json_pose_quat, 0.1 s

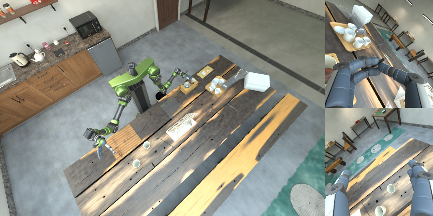R 577 -656 675, 84 -20 -51, -42 -83 -37, 126, tips 0 -75 146, 12 74 147, -12 74 147. L 293 675 329, 78 51 -35, 62 -59 51, 0, tips 0 6 130, 12 -9 132, -12 -3 130. Base. Camera 1057 -338 1850, -39 24 -89, 62 78 -6
{"right": {"position": [0.577, -0.656, 0.675], "rotation": [0.053, -0.820, 0.289, -0.491], "gripper": 0.126, "thumb": [0.000, -0.075, 0.146], "index": [0.012, 0.074, 0.147], "middle": [-0.012, 0.074, 0.147]}, "left": {"position": [0.293, 0.675, 0.329], "rotation": [0.001, 0.688, 0.450, 0.569], "gripper": 0.000, "thumb": [0.000, 0.006, 0.130], "index": [0.012, -0.009, 0.132], "middle": [-0.012, -0.003, 0.130]}, "base": [0.000, 0.000, 0.000]}

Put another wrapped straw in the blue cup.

{"right": {"position": [0.578, -0.657, 0.675], "rotation": [0.052, -0.820, 0.289, -0.491]}, "left": {"position": [0.284, 0.675, 0.268], "rotation": [-0.002, 0.687, 0.452, 0.569], "thumb": [0.000, 0.003, 0.128], "index": [0.012, -0.005, 0.130], "middle": [-0.012, -0.002, 0.129]}}
